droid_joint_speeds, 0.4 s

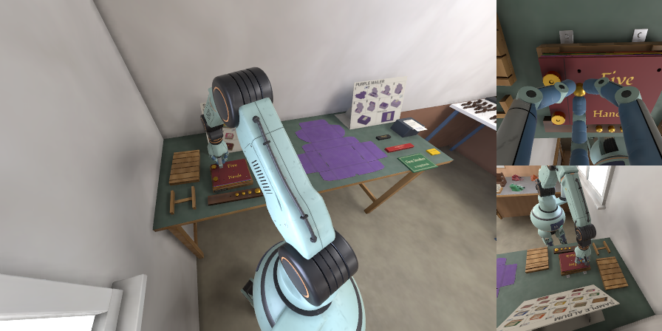R joints 13 41 88 1 46 137, 536 -128 87, -2 0 -100, -87 -49 2, 13, tips 0 -14 147, 13 7 146, -13 7 146. Torso joints 302. Base. Head -43 50. Camera 28 156 731, 47 -45 -76, -69 -73 0

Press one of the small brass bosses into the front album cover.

[0.01, 0.05, -0.04, 0.02, -0.01, 0.01, 1.00, 0.000, 0.000, 0.000, 0.000, 0.000, 0.000, 0.000, 0.000, 0.000, 0.000, 0.000, 0.000, 0.000, 0.00, 0.00]
